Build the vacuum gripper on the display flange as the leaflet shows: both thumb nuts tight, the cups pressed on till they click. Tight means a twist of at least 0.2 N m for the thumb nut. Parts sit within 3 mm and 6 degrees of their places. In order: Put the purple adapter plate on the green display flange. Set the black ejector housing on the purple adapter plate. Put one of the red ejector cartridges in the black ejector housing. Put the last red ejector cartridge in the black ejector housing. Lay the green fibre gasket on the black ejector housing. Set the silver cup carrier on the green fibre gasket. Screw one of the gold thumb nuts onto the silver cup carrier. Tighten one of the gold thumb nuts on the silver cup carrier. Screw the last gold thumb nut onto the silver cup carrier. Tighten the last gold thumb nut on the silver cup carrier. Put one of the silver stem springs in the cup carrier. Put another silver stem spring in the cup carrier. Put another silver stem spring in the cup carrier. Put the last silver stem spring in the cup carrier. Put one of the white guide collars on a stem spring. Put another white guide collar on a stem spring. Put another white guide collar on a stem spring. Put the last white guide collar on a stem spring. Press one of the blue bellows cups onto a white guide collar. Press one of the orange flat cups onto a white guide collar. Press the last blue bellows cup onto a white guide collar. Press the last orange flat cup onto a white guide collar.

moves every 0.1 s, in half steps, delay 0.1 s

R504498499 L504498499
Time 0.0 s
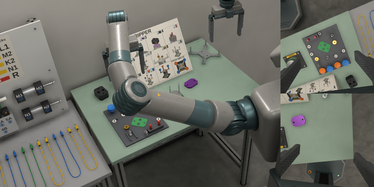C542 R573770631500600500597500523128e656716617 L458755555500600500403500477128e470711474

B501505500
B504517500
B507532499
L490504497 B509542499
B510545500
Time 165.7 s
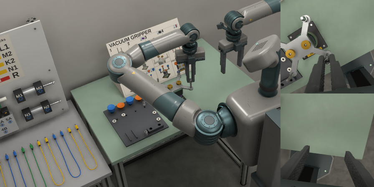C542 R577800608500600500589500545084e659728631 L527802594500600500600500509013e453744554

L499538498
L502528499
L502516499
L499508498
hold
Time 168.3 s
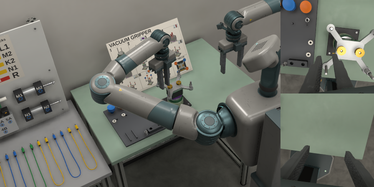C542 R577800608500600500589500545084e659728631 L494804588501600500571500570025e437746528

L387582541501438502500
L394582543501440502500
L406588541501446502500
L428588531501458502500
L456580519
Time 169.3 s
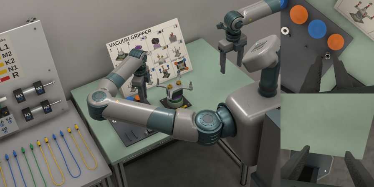C542 R577800608500600500589500545084e659728631 L468831598500600499530500595025e432762521

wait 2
L504512499
L504526499
L504534499500498500500e499512504
L502530499e502506506
L502520499e502502506
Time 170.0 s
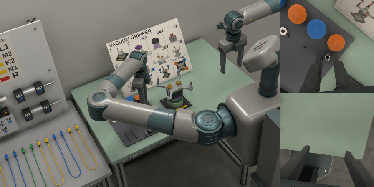C542 R577800608500600500589500545084e659728631 L468834598500600500530500595025e431763522

Le501504504
hold
L504498499501500502476
hold
hold
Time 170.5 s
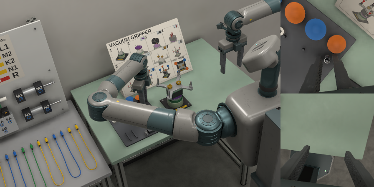C542 R577800608500600500589500545084e659728631 L468837598500600500529500596017e432764522

hold
L502494499
L509474497
L523450492
L546424486
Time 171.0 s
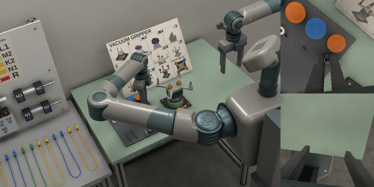C542 R577800608500600500589500545084e659728631 L469836598499600500529500596013e432763522

L566408482
L581398478
L587394476e519444530
L589392476e521438531
L591392475499500498500e526432531
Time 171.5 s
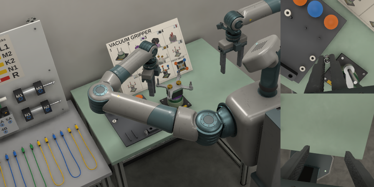C542 R577800608500600500589500545084e659728631 L482817595499600501529500596013e433755524

L588394474
L583400476
L569416480
L552438484
L533462491
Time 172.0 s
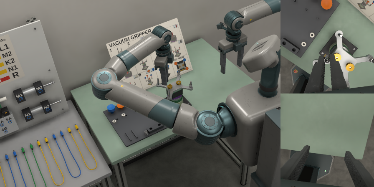C542 R577800608500600500589500545084e659728631 L498798590499600501529500596013e439742530

L517480494
hold
hold
hold
L502498480
L502500463
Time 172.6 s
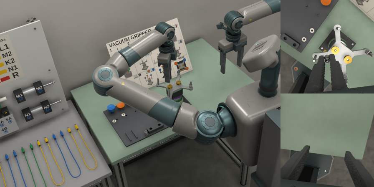C542 R577800608500600500589500545084e659728631 L501794590500600500529500596013e440739532

L501502449
L501504442
L503508453
L502512468
L502516482
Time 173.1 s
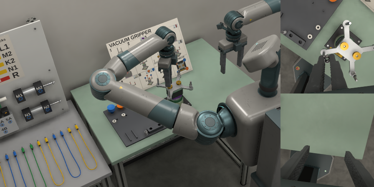C542 R577800608500600500589500545084e659728631 L501795581500600501529499596013e438740526

L502518493
L501518497
L501518497
L501526497e499510503
L501538497e496516501
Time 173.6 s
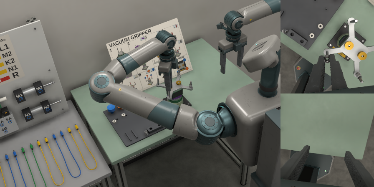C542 R577800608500600500589500545084e659728631 L501799579500600500529500596013e437742525

L502546499
L502548499
L502538499
L501528497
L503516497
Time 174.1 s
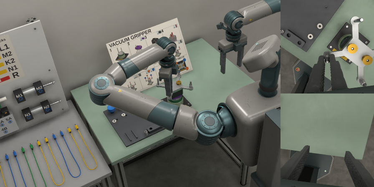C542 R577800608500600500589500545084e659728631 L501807579500600500529500596013e436746526

hold
hold
hold
L502498499500500500510
L501498497500500500509
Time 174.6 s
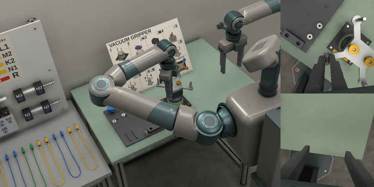C542 R577800608500600500589500545084e659728631 L501809579500600500529500596013e436747526

hold
hold
L502494499
L502472499
L499444498
L493410492
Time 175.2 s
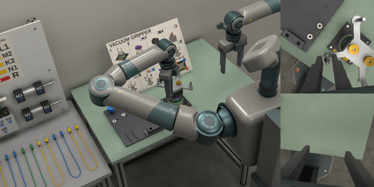C542 R577800608500600500589500545084e659728631 L501808579500600500529500596022e436747526

L485396480500496500500e502452470
L462428458500478500500
L442476437500456500503
L430534425500444500500
L425568424500442500500
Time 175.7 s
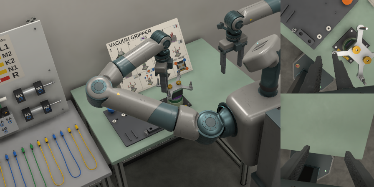C542 R577800608500600500589500545084e659728631 L494795573500600500516500599025e434741517

L428588426498446501500
L430594427498448501500
L430596427498448501500
L430596427500450500500
L433594428500450500500
